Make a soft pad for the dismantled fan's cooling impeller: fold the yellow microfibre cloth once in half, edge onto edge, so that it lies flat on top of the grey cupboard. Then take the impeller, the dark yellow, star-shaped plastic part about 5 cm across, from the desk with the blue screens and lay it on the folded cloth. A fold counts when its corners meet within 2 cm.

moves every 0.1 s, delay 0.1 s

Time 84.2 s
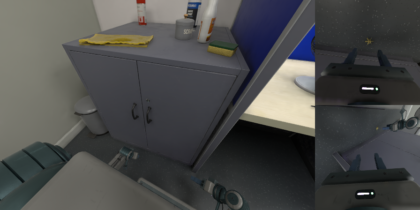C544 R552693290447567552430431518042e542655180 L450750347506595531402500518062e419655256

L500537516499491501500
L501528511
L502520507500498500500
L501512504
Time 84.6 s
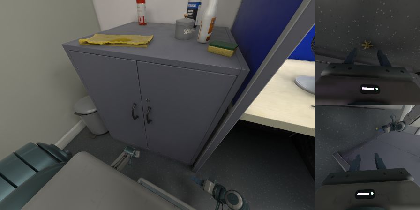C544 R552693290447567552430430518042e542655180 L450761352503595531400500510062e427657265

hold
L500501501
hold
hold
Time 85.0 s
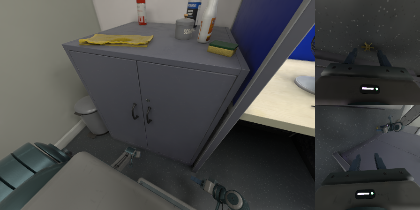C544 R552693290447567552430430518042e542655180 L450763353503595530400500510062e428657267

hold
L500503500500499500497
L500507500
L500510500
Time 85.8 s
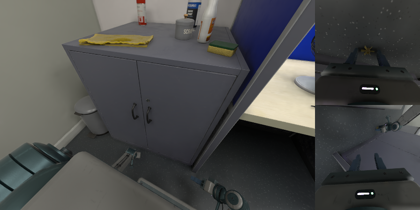C544 R552693290447567552430430518042e542655180 L450769353502595531400500508056e431657270

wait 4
L500499500500500500497
hold
hold
L500499500500500500497
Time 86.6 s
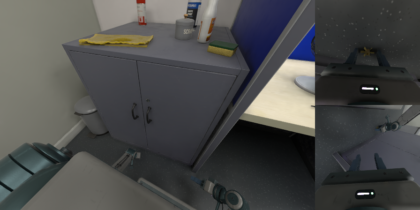C544 R552693290447567552430430518042e542655180 L450769353502595531400500508053e431657270

hold
L500499501500500500497
hold
L500499501500500500497
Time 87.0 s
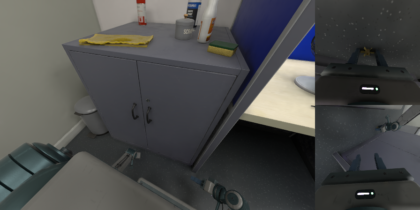C544 R552693290447567552430430518042e542655180 L450769353502595531400500508047e431657271

L500499500
L500499500500500500497
hold
L500499500500500500497
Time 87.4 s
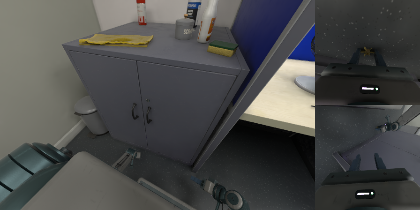C544 R552693290447567552430430518042e542655180 L450769353502595530400500508041e431657271

hold
L500499500501500500497
hold
L500499500500500500497
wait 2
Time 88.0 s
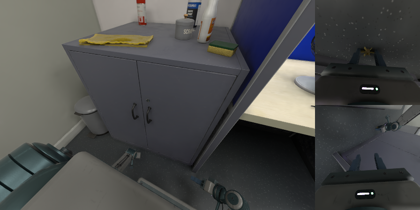C544 R552693290447567552430430518042e542655180 L450769353503595531400500508041e431657271

hold
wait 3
L500494499
L500488498
L499480497
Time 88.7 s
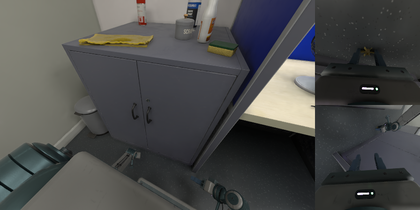C544 R552693290447567552430430518042e542655180 L450768353502595530400500508041e430657269

L499475495501501500500
L498470490500502500500
L498466486500504500500
L498464482500505500500
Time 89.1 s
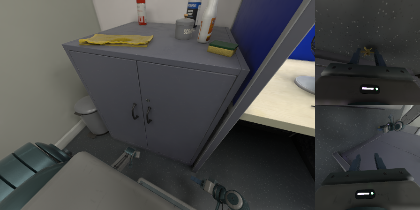C544 R552693290447567552430430518042e542655180 L450760350503595531400500510041e424657261

L498464480500506500500
L498471483
L499479488500503500500
L500489494
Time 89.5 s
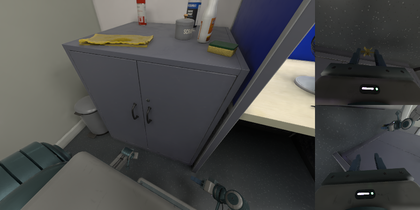C544 R552693290447567552430430518042e542655180 L449748344505595530401500515041e417655253

hold
L500498499
hold
hold
R500498500 L500498500
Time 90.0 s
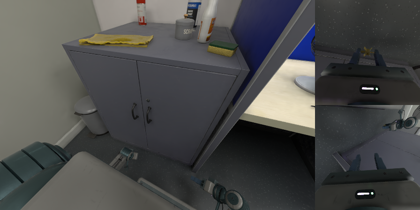C544 R552693290447567552430430518042e542655180 L449746343505595530401500516041e416654252

R500496500 L500496500
R500492500e500493500 L500492500e499493500
R500489499e500488500 L500488500e500488500
R500485499e500483500 L500484500e500483500
R500482499e500481500 L500481500e500481500
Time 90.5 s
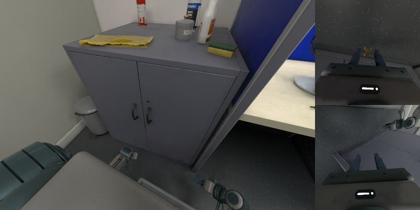C544 R552692290447567552430430518042e542655180 L449746343505595530401500516041e416654252

R500477500e500478500 L500477500e500478500
R500473500e500476500 L500474500e499475499
R500470500e500475500 L500470500e498474499
R500468500e500475500 L500468500e497474498
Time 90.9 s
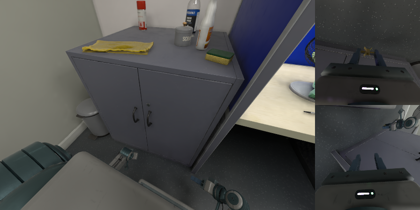C544 R552692290447567552430430518042e542655180 L449746343505595530401500516041e416654252

R500471499e500475500 L500470500e498474499
R500473499e500475500 L500472500e499474499
R500474499e500475500 L500474500e500475500
R500474500e500475500 L500474500e500475500
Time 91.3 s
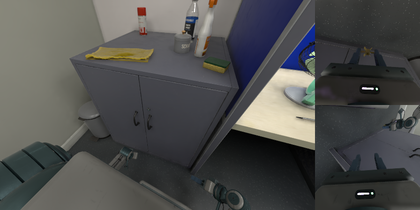C544 R552691290447567552430431518042e542654180 L449745343505595530401500516041e415653251

R500474500e500475500 L500474500e500475499
R500475500e500475500 L500475500e500475500
R500474500e500475500 L500474500e500475499
R500475499e500475500 L500475499e500475500
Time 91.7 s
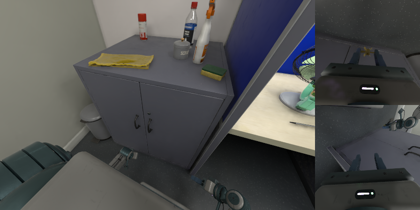C544 R552691290447567552430430518042e542654180 L449745343505595530401500516041e415653251

R500474499e500475500 L500473499e500475499
R500474499e500475500 L500474499e500475499
R500474500e500475500 L500474500e500475500
R500475500e500475500 L500475500e500475500
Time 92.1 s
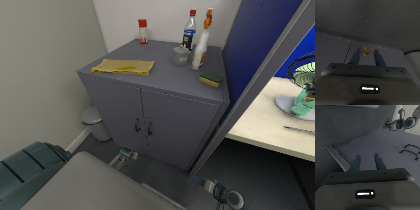C544 R552691290447567552430430518042e542654180 L449745343505595530401500516041e415653251

R500475500e500475500 L500475500e500475500
R500474499e500475500 L500473500e500475500
R500473499e500475500 L500473500e500475500
R500474499e500475500 L500474500e500475500
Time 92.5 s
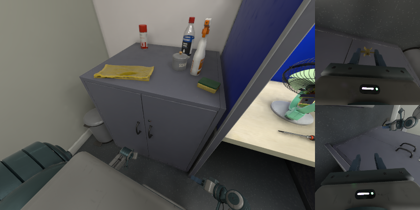C544 R552691290447567552430430518042e542654180 L449745343505595530401500516041e415653251

R500475500e500475500 L500475500e500475500
R500475500e500475500 L500475500e500475500
R500475500e500475500 L501475500e500475500
R500473499e500475500 L500473499e499475499
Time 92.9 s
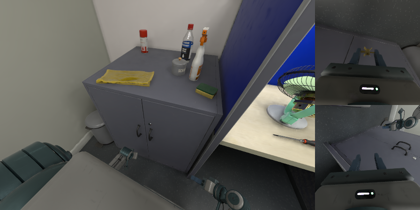C544 R552691290447567552430430518042e542655180 L449745343505595530401500516041e415654251

R500474499e500475500 L500473499e499475499
R500475499e500475500 L500474499e499475499
R500476499e500475500 L500476500e500475500
R500475499e500475500 L500475500e500475500
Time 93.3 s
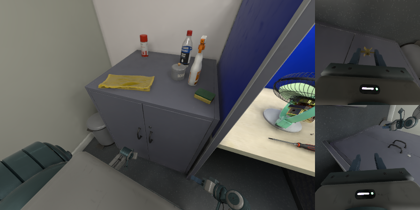C544 R552691290447567552430430518042e542654180 L449745343505595530401500516041e415653251

R500473499e500475500 L500473500e500475500
R500473500e500475500 L500472500e499475499
R500475500e500475500 L500474500e500475500
R500474500e500475500 L500474499e500475500
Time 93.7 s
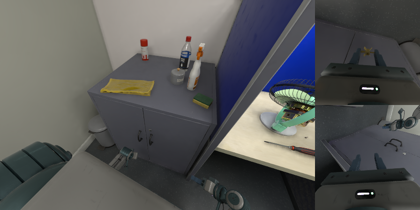C544 R552691290447567552430430518042e542655180 L449745343505595530401500516041e415654251

R500475499e500475500 L500475499e500475500
R500474499e500475500 L500474499e500475499
R500474499e500475500 L500474500e500475500
R500474499e500475500 L500474500e500475500
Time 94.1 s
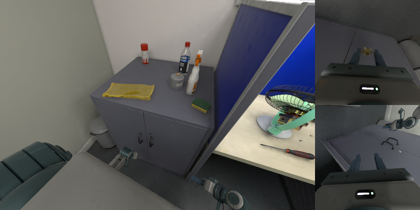C544 R552691290447567552430430518042e541654180 L449745343505595530401500516041e415653251

R500474499e500475500 L500474500e500475500
R500475499e500475500 L500474500e500475500
R500475499e501475500 L500474499e500475500
R500476500e501475500 L500476499e501475500
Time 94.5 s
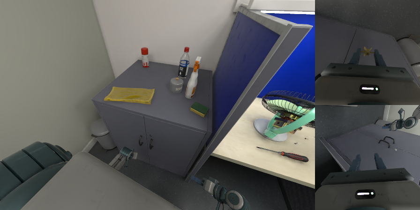C544 R552691290447567552430430518042e542654180 L449745343505595530401500516041e415653251

R500479500e501475500 L500479499e502476501
R500483500e500479500 L501483500e503479501
R500488499e500485500 L501487500e502485501
R500491499e500491500 L500491500e500491500
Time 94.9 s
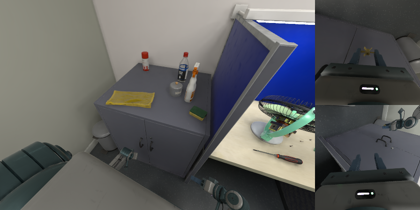C544 R552693290447567552430430518042e542655180 L449746343505595530401500516041e416654252

L500495499
hold
hold
L500497499
L500492500502500500500
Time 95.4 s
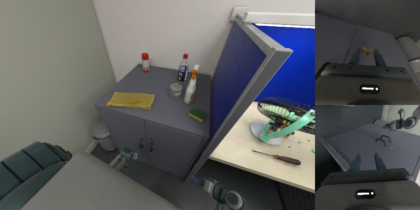C544 R552693290447567552430430518042e541655180 L449747343505595530401500516041e416654252

L501484501503501499500
L503469502505501499500
L505455503507501498500
L506443504510500498500
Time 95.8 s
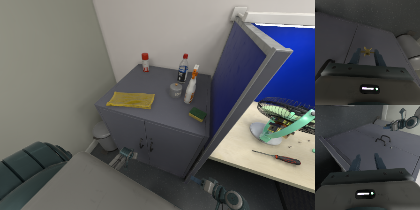C544 R552693290447567552430430518042e542655180 L450738344506593535402500517041e412653248

L506437504511501498500
L506433505512501498500
L507432505512501498500
L507431505512501498500
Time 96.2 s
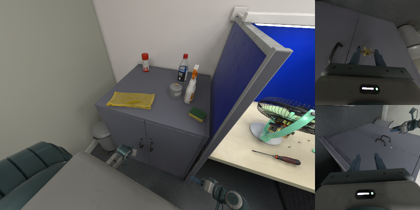C544 R552693290447567552430430518042e542655180 L452718346509588546402500518041e404649243

L507431505512501497500
L506431505512501498500
L507431506511500498500
L507431506511500498500
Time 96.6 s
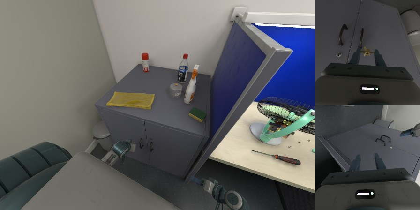C544 R552693290447567552430430518042e542655180 L454694347511581558402500519041e397644242

L508431507511501498500
L509432507511501498500
L510432508511501498500
L511433510508501498500
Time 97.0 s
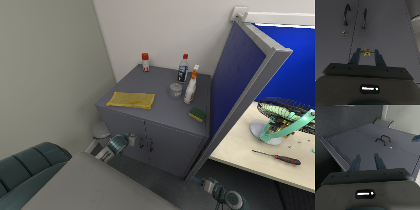C544 R552693290447567552430430518042e542655180 L457670350514572568402500520041e390641246

L512435511505501499500
L513437513501501500500
L515439515499501500500
L518442519497501501500
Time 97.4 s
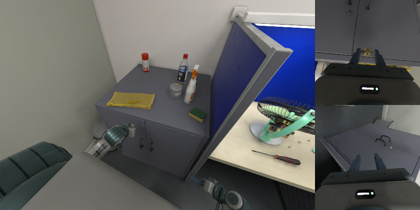C544 R552693290447567552430430518042e542655180 L461648355515569571402500521041e390642263

L520447523496501501500
L523461527492501502500
R501499499 L524477529488501503500
L526496531485501504500
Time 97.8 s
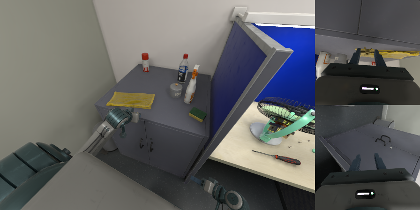C544 R552693290447567552430431518042e542655180 L468631363515574566403500522041e408647286

L525509530484501504500
L520519523485501503500
R500499499 L513523514488501503500
L506523506491500502500
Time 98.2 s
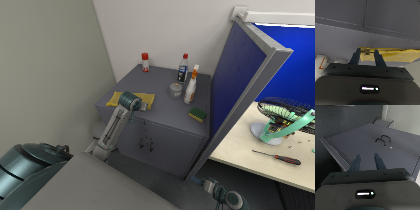C544 R552693290447567552430430518042e541655180 L476635373512585550403500524041e427650296

L502520502495500501500
L500515500497500501500
L500511499
L500505499500500500500
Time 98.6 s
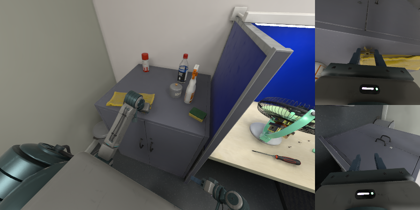C544 R552693290447567552430430518042e542655180 L477642374511589544403500524041e430651295

hold
hold
hold
L500499499
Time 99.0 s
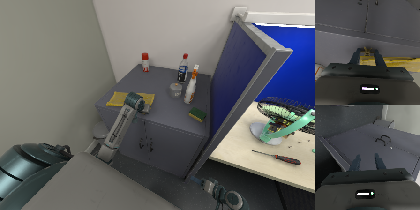C544 R552693290447567552430430518042e541655180 L477644374511589544403500524041e429651294

L500499499500500500515
hold
L500499499
hold
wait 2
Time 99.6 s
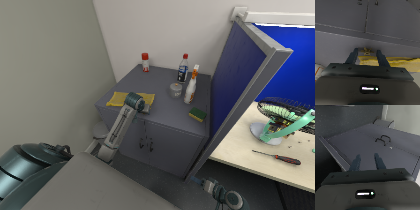C544 R552693290447567552430430518042e541655180 L477644374511589544403500524056e429651294

hold
L500494499
L499487499501500500500
L496477499503500499500
L490471500
L477473504499499500500
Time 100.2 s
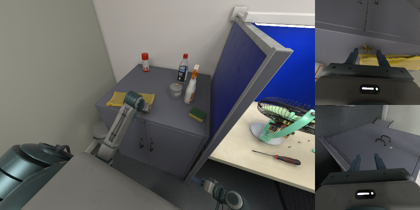C544 R552693290447567552430430518042e541655180 L476637375512588546403500524056e426649297

L464479508494498501500
L452487512491497502500
L445494514490496502500
L442497514489496502500
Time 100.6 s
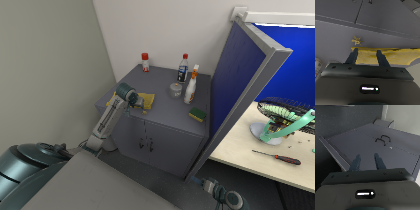C544 R552693290447567552430430518042e542655180 L464632378509591540402500521056e404635307

L441497514489496502500
L442496514490496501500
L442497515490496501500
L442497514490496502500
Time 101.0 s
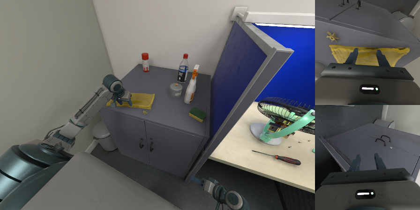C544 R552693290447567552430430518042e542655180 L440632384505596527401501516056e380614309

L443497514489497502500
L447496513490497502500
L453497512491497502500
L464497508494497501500
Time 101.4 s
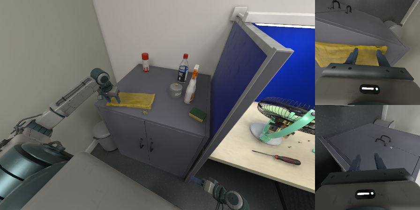C544 R552693290447567552430430518042e542655180 L423631389503599516401501512056e370600309

L476497505496498501500
L488498502
L495498500
hold
